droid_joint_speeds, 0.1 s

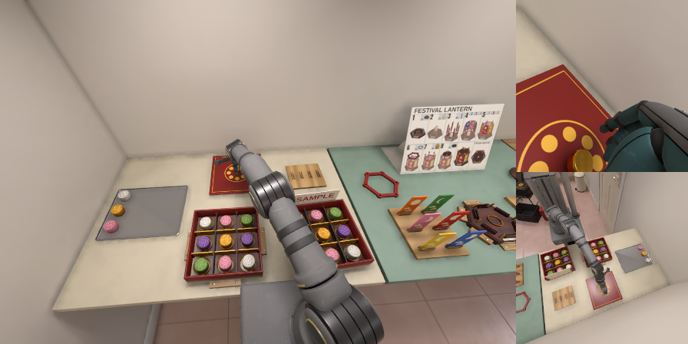R joints -24 67 -10 50 -9 29 30, 680 197 56, 0 0 -100, 100 0 0, 54, tips 13 -2 105, 16 82 106, 4 46 91. Torso joints 580. Base. Head -5 48. Camera 19 153 732, 67 -5 -74, -8 -100 0

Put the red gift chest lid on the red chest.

[0.00, 0.00, 0.00, 0.00, 0.00, 0.00, 0.00, 0.00, 0.000, 0.000, 0.000, 0.000, 0.000, 0.000, 0.004, 0.029, 0.001, 0.000, 0.000, 0.000, 0.00, 0.00, 0.00]
